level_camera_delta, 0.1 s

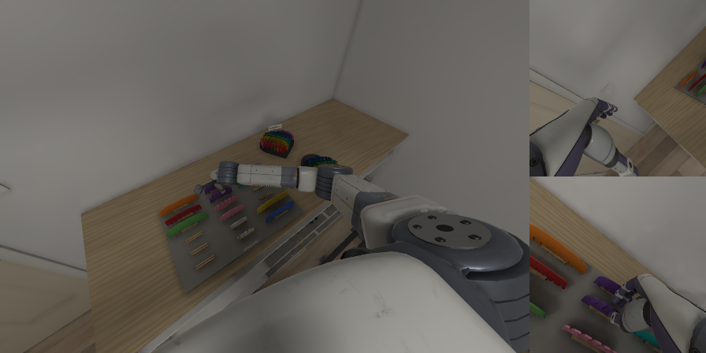R -188 625 444, 0 100 0, -57 0 82, 14, tips 15 37 125, 21 66 125, 4 66 125, -10 41 67, -21 38 63. L -596 199 -29, 0 100 0, 44 0 -90, 96, tips 15 12 123, 21 -106 124, 4 -106 125, -13 -107 122, -28 -104 102. Base. Head -26 50. Camera 688, 0 77 64, 100 0 0

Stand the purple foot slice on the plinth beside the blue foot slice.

R500500500500500500501t501500500i500500500m500500500r499499500l500500500 L500500500 B500500500 E500500
